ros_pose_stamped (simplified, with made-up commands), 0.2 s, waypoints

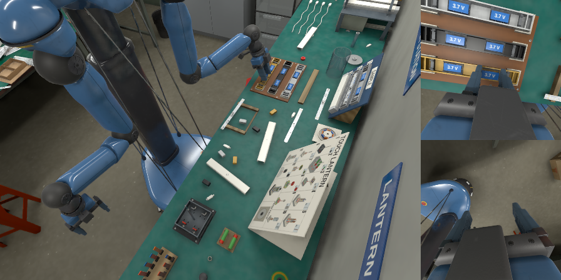R 167 -483 68, 1 -5 -100, 0 -100 5, 94. L 292 495 42, 37 5 -93, 14 -99 0, 40. Base. Camera 727 -350 908, -41 37 -83, 78 61 -12
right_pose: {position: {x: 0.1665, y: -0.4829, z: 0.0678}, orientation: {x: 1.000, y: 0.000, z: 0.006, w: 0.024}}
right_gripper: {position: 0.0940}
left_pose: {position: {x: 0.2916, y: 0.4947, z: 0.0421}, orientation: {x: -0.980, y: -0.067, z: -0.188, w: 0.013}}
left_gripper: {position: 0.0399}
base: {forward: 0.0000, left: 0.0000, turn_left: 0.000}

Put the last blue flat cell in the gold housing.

right_pose: {position: {x: 0.1666, y: -0.4828, z: 0.0679}, orientation: {x: 1.000, y: 0.000, z: 0.006, w: 0.024}}
left_pose: {position: {x: 0.2917, y: 0.4947, z: 0.0379}, orientation: {x: -0.980, y: -0.067, z: -0.188, w: 0.013}}
left_gripper: {position: 0.0319}
base: {forward: 0.0001, left: 0.0002, turn_left: 0.000}
